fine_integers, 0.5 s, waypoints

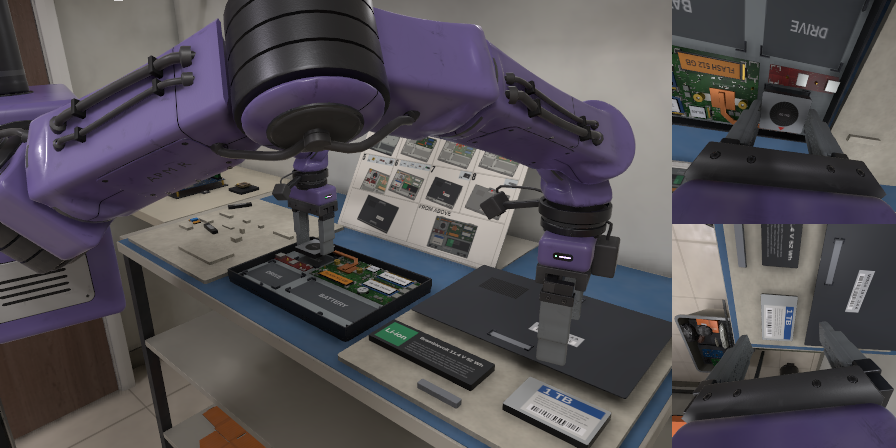R 555 -407 116, 0 0 -100, 87 50 0, 94. L 511 137 46, 0 0 -100, -26 96 0, 61. Base. Camera 94 -742 445, 44 83 -35, 87 -48 -4
55517,-40722,11619,15709,27197,-69,9400,51095,13707,4584,4189,-31134,17,6095,0,0,0

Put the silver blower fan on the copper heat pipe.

55507,-40728,11625,15708,27194,-61,9400,51223,13831,3581,4190,-31136,15,5493,-2,4,-3
